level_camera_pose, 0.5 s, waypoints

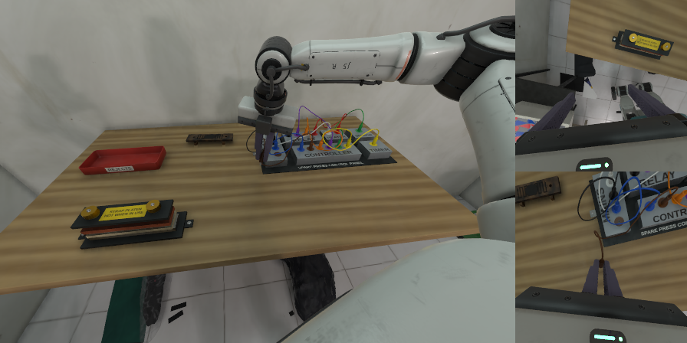R 14 320 431, -6 97 22, 96 12 -25, 12. L -449 153 60, 0 100 0, 88 0 48, 128. Base. Head -29 42. Camera 439, 0 66 75, 100 0 0
R503580358494597522596512475012 L388538265500600500588500548128 B500500500 E500500

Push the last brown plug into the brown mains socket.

R517583380502574567600503493000
